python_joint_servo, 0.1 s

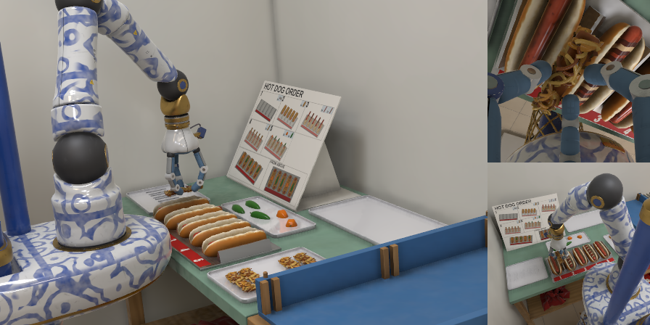R joints -69 21 -36 124 18 41 110, 353 221 89, 0 -1 -100, 1 -100 1, 32, tips 0 -26 147, 19 13 146, -18 13 146. Torso joints 547. Base. Camera -301 -1544 609, 41 88 -24, 89 -44 -9
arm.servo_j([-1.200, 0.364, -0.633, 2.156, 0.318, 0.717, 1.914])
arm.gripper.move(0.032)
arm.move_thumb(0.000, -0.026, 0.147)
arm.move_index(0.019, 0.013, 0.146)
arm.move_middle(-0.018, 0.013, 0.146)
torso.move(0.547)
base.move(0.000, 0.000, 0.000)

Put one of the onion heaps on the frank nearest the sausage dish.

arm.servo_j([-1.210, 0.409, -0.606, 2.118, 0.345, 0.714, 1.936])
arm.gripper.move(0.018)
arm.move_thumb(0.000, -0.019, 0.145)
arm.move_index(0.016, 0.009, 0.145)
arm.move_middle(-0.014, 0.008, 0.144)
